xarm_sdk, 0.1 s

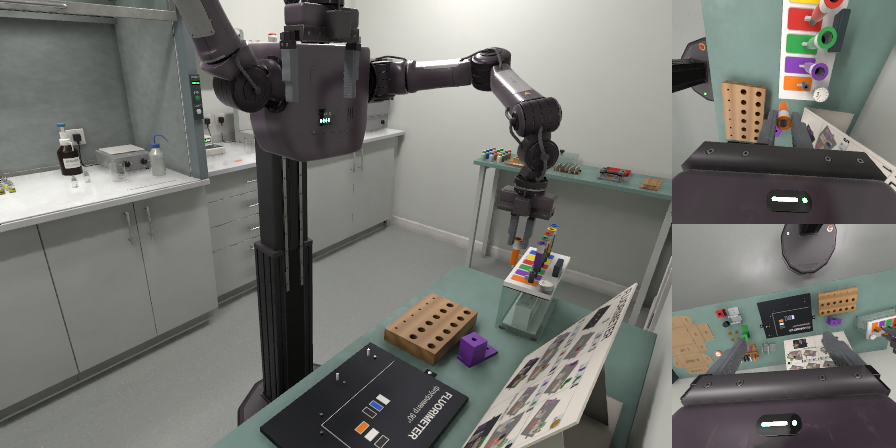R 391 -267 586, 0 0 -100, 0 100 0, 110. L 563 189 248, -1 -1 -100, 99 15 -1, 20. Base. Camera 904 -712 639, -68 63 -38, 68 74 2
right.set_servo_cartesian([391.4, -267.0, 586.5, 179.9, 0.0, -180.0])
right.set_gripper_position(850)
left.set_servo_cartesian([562.9, 188.6, 248.3, -179.6, 0.2, 98.8])
left.set_gripper_position(152)
base.move(0.0, 0.0, 0.0)

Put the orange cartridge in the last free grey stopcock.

right.set_servo_cartesian([391.8, -267.1, 586.4, 179.9, 0.0, -180.0])
left.set_servo_cartesian([589.2, 216.9, 257.0, -179.9, 0.0, 99.7])
left.set_gripper_position(83)
base.move(0.1, 0.0, 0.0)
